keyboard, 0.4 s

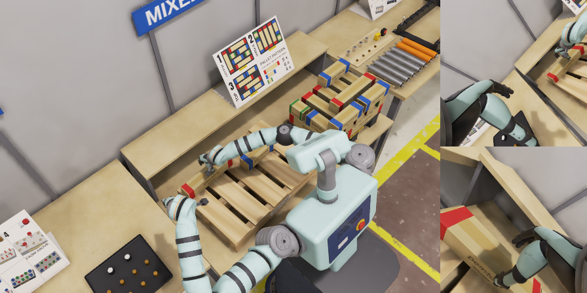R -198 1476 996, 1 100 0, -69 1 72, 65, tips 12 0 104, 17 78 105, 4 79 105. L -260 1180 613, 0 100 0, 67 0 -74, 81, tips 13 10 103, 18 -89 104, 3 -90 105. Base. Camera 1674, -7 80 60, 100 9 0

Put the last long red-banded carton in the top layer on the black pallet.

R> a5 f7 s2
